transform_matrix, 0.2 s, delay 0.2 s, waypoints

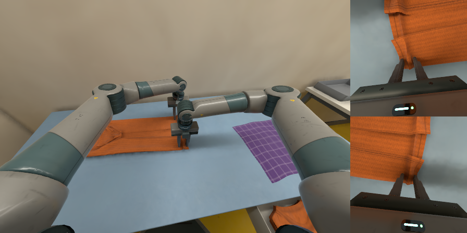R 493 -45 837, 0 0 -100, 10 -99 0, 33. L 705 -20 838, 0 0 -100, -10 99 0, 32. Base. Head 0 45. Camera 137 -1 1419, 71 0 -71, 0 -100 0
right matrix: 0.994 0.105 0.003 0.493 0.105 -0.994 -0.002 -0.045 0.003 0.002 -1.000 0.837; gripper: 0.033
left matrix: -0.995 -0.100 0.002 0.705 -0.100 0.995 -0.004 -0.020 -0.001 -0.004 -1.000 0.838; gripper: 0.032
base: 0.000 0.000 0.000
head: -0.001 0.784

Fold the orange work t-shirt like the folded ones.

right matrix: 0.994 0.110 0.000 0.493 0.110 -0.994 0.004 -0.045 0.000 -0.004 -1.000 0.835; gripper: 0.029
left matrix: -0.994 -0.110 -0.006 0.705 -0.110 0.994 0.003 -0.020 0.006 0.003 -1.000 0.835; gripper: 0.028
